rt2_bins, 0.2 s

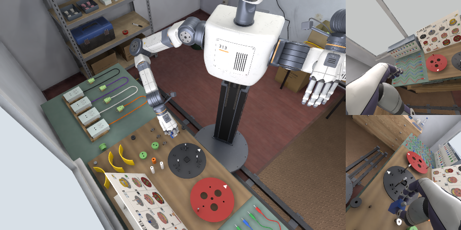R 358 -205 110, 0 0 -100, 44 90 0, 17, tips 16 31 124, 24 63 125, 6 62 125, -10 40 59, -21 40 54. L 250 300 569, 0 0 -100, -100 0 0, 96, tips 15 12 123, 21 -106 124, 4 -106 125, -13 -107 122, -28 -104 102. Base. Camera 908 164 1177, -49 -32 -81, -46 89 -7

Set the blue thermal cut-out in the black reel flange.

0 137 142 154 128 128 128 250 128 128 128 128 128 128 128 128 128 128 129 127 127 128 126 128 128 128 128 128 128 0 128 128 128 128 128 128 128 128 128 128 128 128 128 128 128 128 128 128
